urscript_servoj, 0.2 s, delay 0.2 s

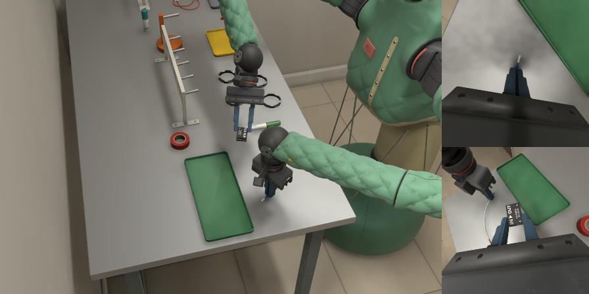R joints 120 29 -116 119 77 -29 -137, 697 108 918, 35 62 -70, 87 -50 0, 29. L joints 105 58 -106 116 95 -83 80, 690 288 816, 0 0 -100, 39 -92 0, 3. Torso joints 462. Camera 1184 1106 2021, -26 -63 -73, -92 39 -1
servoj([2.0911, 0.5144, -2.0332, 2.0840, 1.3436, -0.5056, -2.3994]) # right
rq_move(188) # right
servoj([1.8382, 1.0098, -1.8579, 2.0313, 1.6638, -1.4545, 1.3955]) # left
rq_move(248) # left
set_torso([0.462])

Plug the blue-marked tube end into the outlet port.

rq_move(254) # right
servoj([1.9080, 0.9944, -1.8261, 2.0094, 1.7415, -1.5193, 1.1937]) # left
rq_move(255) # left
